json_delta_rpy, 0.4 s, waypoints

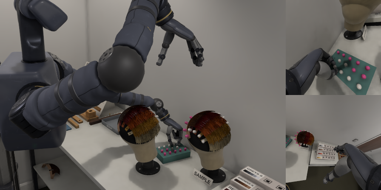R 487 -148 618, 0 0 -100, 100 0 0, 96, tips 15 -12 123, 21 106 124, 4 106 125, -13 107 122, -28 104 102. L 662 317 50, -9 -28 -96, -96 28 0, 6, tips 15 -32 124, 16 -62 125, 6 -44 74, -10 -40 66, -22 -39 60. Base. Camera 189 -1001 849, 20 91 -36, 98 -21 3

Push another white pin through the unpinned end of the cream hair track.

{"right": {"position": {"x": 0.3, "y": -0.2, "z": 0.1}}, "left": {"position": {"x": 0.2, "y": 0.2, "z": 0.3}, "rotation": {"roll": 0.1, "pitch": -0.1, "yaw": 0.1}, "grip": 0.00, "thumb": {"thumb_x": 0.4, "thumb_y": -4.2, "thumb_z": 0.0}, "index": {"index_x": 0.0, "index_y": 5.2, "index_z": 0.1}, "middle": {"middle_x": 0.9, "middle_y": -0.2, "middle_z": -0.8}, "ring": {"ring_x": 0.0, "ring_y": 0.0, "ring_z": -0.5}, "little": {"little_x": 0.5, "little_y": -0.5, "little_z": -0.2}}, "base": {"forward": -0.2, "left": 0.0, "turn_left": 0.0}}
